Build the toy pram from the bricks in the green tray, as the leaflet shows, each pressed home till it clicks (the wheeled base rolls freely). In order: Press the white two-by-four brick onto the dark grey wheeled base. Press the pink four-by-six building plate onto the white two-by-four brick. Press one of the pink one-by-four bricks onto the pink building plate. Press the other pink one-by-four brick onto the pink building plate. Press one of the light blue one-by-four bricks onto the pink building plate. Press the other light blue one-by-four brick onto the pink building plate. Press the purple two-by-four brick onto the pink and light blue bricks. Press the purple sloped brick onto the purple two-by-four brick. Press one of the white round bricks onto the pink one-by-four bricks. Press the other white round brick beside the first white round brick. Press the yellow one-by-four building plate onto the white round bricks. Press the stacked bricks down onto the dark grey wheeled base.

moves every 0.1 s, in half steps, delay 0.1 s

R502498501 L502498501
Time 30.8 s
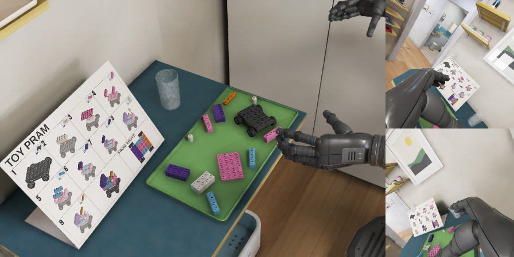C546 R592680514429527435430484570096t515488623i521606624m504606625r487607622l472604602e663741560 L544669410452523585588505548096t515512623i521394624m504394625r487393622l472396602e589730346

R504492501 L504490501e494496505
R504476499e501482492 L504474499e487488515
R504458499501500503500e503466484 L507458498501500503500e486474519
R504448499e503458484 L504448499e486462517
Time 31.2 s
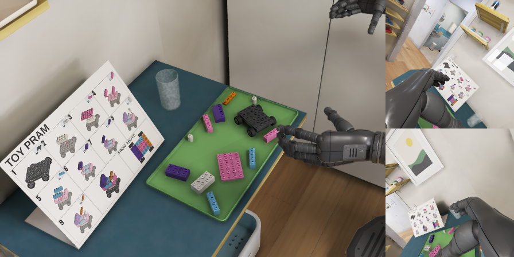C546 R593676513429527435430484569096t515488623i521606624m504606625r487607622l472604602e662739559 L544666410452523585588506548096t515512623i521394624m504394625r487393622l472396602e587729347

R504448501e502454486 L504448501e485454514
R501456503e504460487 L501454503e489458513
R499462504498500499500e507464485 L499462504498500499500e491466514
R499470504e512472483 L496470505e493476521
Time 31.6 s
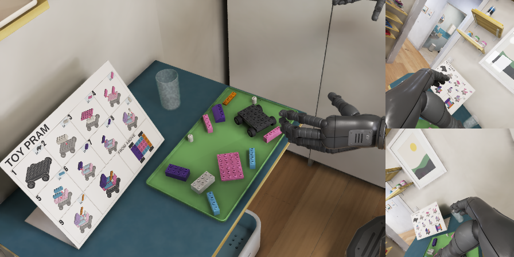C546 R593666513429526435430483569096t515488623i521606624m504606625r487607622l472604602e663730556 L544655409452522585588506548096t515512623i521394624m504394625r487393622l472396602e584720350

R498486506e514486483 L498482506e494492525
Re507498490 L501494504e496502520
L501500503e498502508
Le499500502
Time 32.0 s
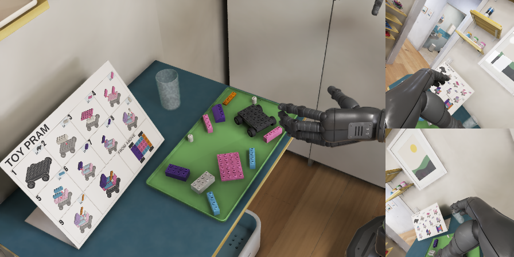C546 R592663514429526435430484570096t515488623i521606624m504606625r487607622l472604602e666727553 L544653410452523585588506548096t515512623i521394624m504394625r487393622l472396602e583717355

R502496501500500500500
L502496501500500500500
B502503500
B506511501
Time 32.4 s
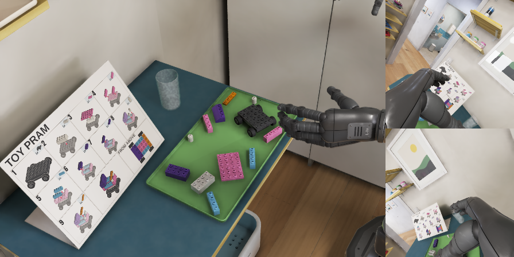C546 R592663514429526435430484569096t515488623i521606624m504606625r487607622l472604602e666727553 L544653410452523585588506548096t515512623i521394624m504394625r487393622l472396602e583717355

B511521501
B515531501
R489500494501500498500 L489504496501500498500 B520540502
B524548503
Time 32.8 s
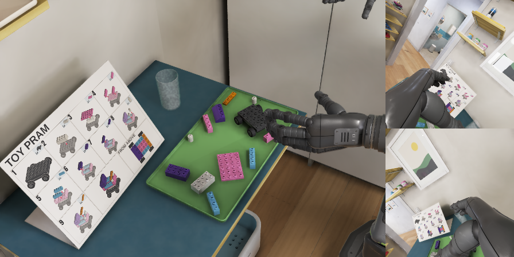C546 R583663509429526434430484569096t515488623i521606624m504606625r487607622l472604602e657727549 L535652405452523585587506548096t515512623i521394624m504394625r487393622l472396602e575717350

B527552503
B528556503
B529557503
B529558503
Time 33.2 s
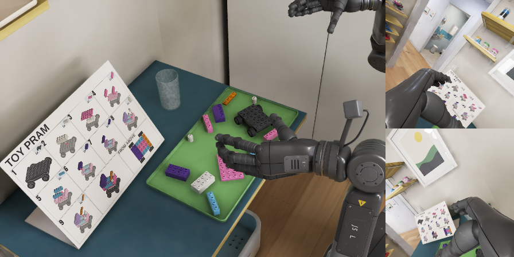C546 R558663495430527434429484569096t515488623i521606624m504606625r487607622l472604602e634726537 L510653391451523584587505549096t515512623i521394624m504394625r487393622l472396602e553717338

B529557503
B528554502
B525549502
B521542502
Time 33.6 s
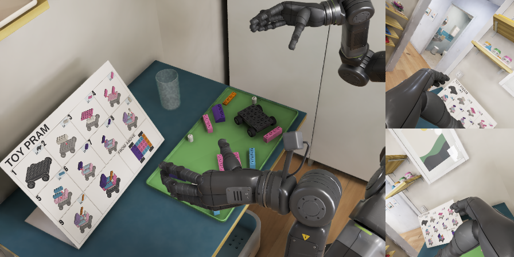C546 R533663481431527433428484568096t515488623i521606624m504606625r487607622l472604602e608726524 L486653377451523584587505550096t515512623i521394624m504394625r487393622l472396602e529717324

B517534502
B513526502
B509517501
hold
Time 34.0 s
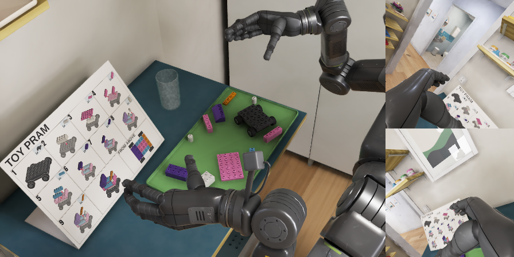C546 R519663474431527433428484568096t515488623i521606624m504606625r487607622l472604602e593727516 L473653369450523584586505550096t515512623i521394624m504394625r487393622l472396602e515716315

R505498504
hold
hold
hold
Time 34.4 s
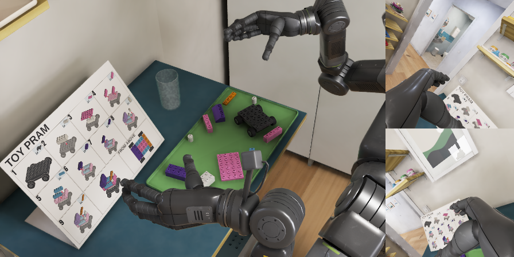C546 R519663474431526433428484568096t515488623i521606624m504606625r487607622l472604602e591727515 L473652369450523583586506550096t515512623i521394624m504394625r487393622l472396602e513716314

hold
hold
hold
hold
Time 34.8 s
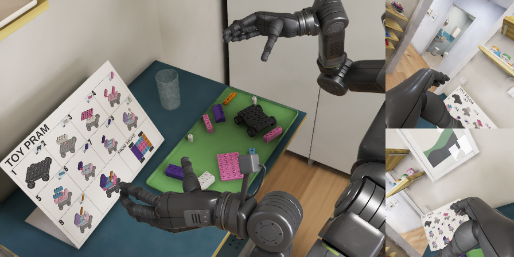C546 R518663473431527433428484568096t515488623i521606624m504606625r487607622l472604602e590726515 L472653368450523584586505550096t515512623i521394624m504394625r487393622l472396602e513717314

hold
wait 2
Li501500500r500508501l500501501
Li502500500m501500500r500538496l502520507
Lm502500500r502563471l505552498
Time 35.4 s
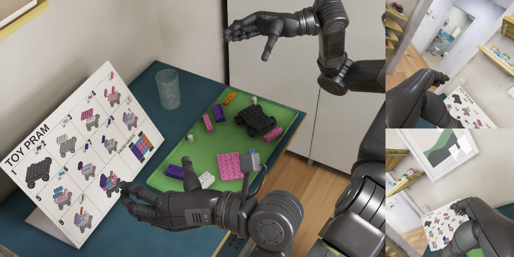C546 R519663473431527433428484568096t515488623i521606624m504606625r487607622l472604602e591727515 L472653368450523584586505550096t515512623i521394624m504394625r487395622l472396602e513717314

Li502500500r502554450l507563471
Lr502527451l505542452
Lr501505473l502514464
Ll500500482
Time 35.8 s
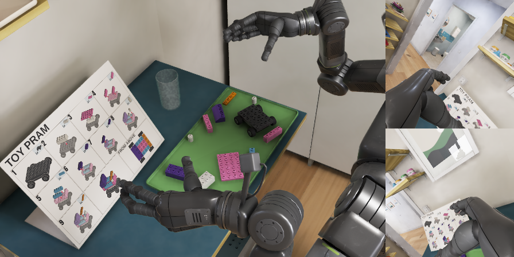C546 R519663473431527433428484568096t515488623i521606624m504606625r487607622l472604602e591727515 L473653369450523584586505550096t515512623i524395624m506394625r489460576l479462578e513717314

Lr501500498l500499496
Lr500500498l500499497
Ri501500500r500492501l500499501 Ll501500498
Ri502500500m501500500r500462496l502480507 Ll501500498
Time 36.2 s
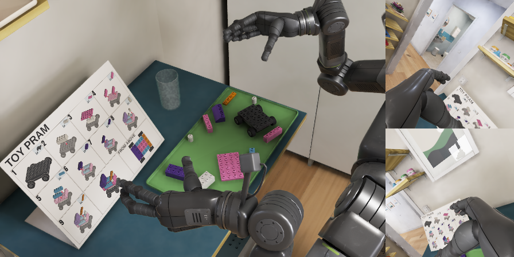C546 R519663473431527433428484568096t515488623i521606624m504606625r487607622l472604602e591727515 L473653369450523584586505550096t515512623i524395624m506394625r490460567l478461561e513717314

Rm502500500r502437471l505448498
Ri502500500m502500500r502446450l507437471
Rr502473451l505458452
Rr501495473l502486464
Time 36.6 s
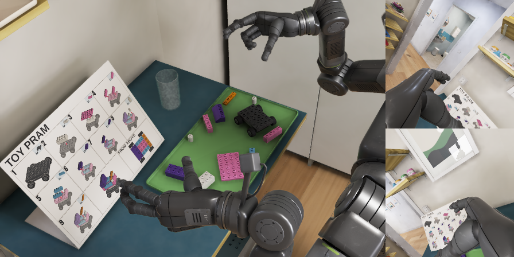C546 R519663473431527433428484568096t515488623i524605624m506606625r489541584l478543589e591727515 L473653369450523584586505550096t515512623i524395624m506394625r490460566l479461559e513717314

Rl500500482
Rr500501497l500501496
R508506509501500496500t500505501i500492501m500494500l501501496 L501506511498506499500t500495501i500508501m500506500
R520522523504502493500t500511501i500486501m500489500 L497518528493514496500t500489501i500514501m500511500
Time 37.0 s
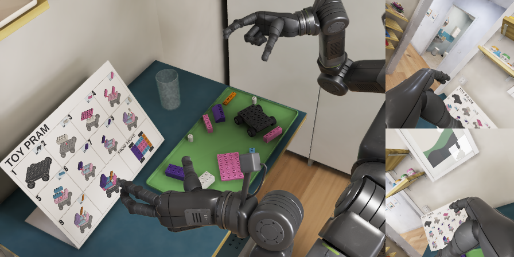C546 R519663473431527433428484568096t515488623i524605624m506606625r490540567l478538561e591727515 L473653369450523584587505550096t515512623i524395624m506394625r490460566l479461559e513717314

R532540539506504489500t500511501i500486500m500488500 L495536549490520493500t500489501i500514500m500512500
R542556553506506487500t500512500i500489500m500488500 L496552566489522494500t500488500i500511500m500512500
R546568559509504486500t500512500i500488500m500488500 L496564572489522494500t500488500i500512500m500512500
R547572557509504486500t500513500i500487500m500488500 L494566572489522494500t500487500i500513500m500512500
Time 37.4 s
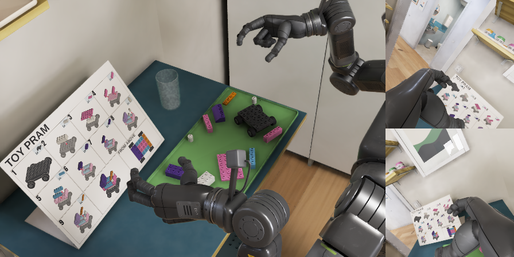C546 R526674482431536436429487569072t515502624i524588625m506591625r490541566l479539560e601730518 L472662380464531588593505536072t515498624i524412625m506409625r490460566l479461559e514721316

R546572554506504487500t500513500i500494500m500488500 L494568572489522494500t500487500i500505500m500512500
R546576554507504485500t500504500i500495500m500495500 L494572572489524496500t500496500i500504500m500505500
R545576556507504485500t500503500m500495500 L494572572487524496500t500497500i500502500m500505500
R543576556507504485500t500503500 L493572569487522496500t500501500i500501500m500501500
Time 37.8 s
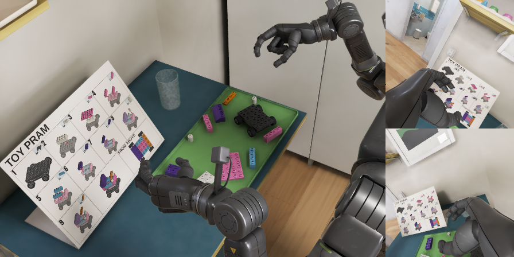C546 R536690494434546441430491571050t515514624i524578625m506579625r490541566l479539560e623737519 L471678395481539590598504519050t515486624i524421625m506421625r490460566l479461559e517728319

R543578556507504485500t500506499i500497499m500496499r500500499e589522472 L492572571488522498500t500493499i500503499m500504499r500499499
R544576554504504487500t500501500i499500500m500499500r500499500 L493570569488522498500t500499500i500501500m501501500r500499500
R543576556504506487500t500503500i500498500m500498500 L493572569488522498500t500496500i500503500m500503500
R541578555507506485500t500499500i500501500m500501500 L493572569488522498500t500501500i500499500m500499500
